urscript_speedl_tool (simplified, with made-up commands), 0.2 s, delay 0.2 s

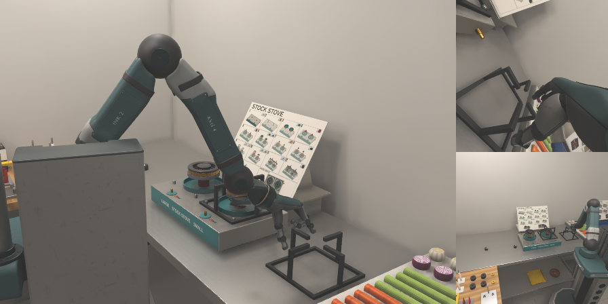R 195 567 1113, 38 90 -23, 81 -20 55, 57, tips 15 -3 124, 15 96 126, 6 44 74. Base. Camera 695, 0 29 96, 100 -1 0

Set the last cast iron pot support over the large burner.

speedl(in_tool([0.025, -0.007, 0.051, 0.00, 0.00, 0.00]), a=5)
rq_move(103)
set_thumb([0.000, 0.000, 0.000])
set_index([0.000, 0.000, 0.000])
set_middle([0.000, 0.000, 0.000])
set_base([0.000, 0.000, 0.00])
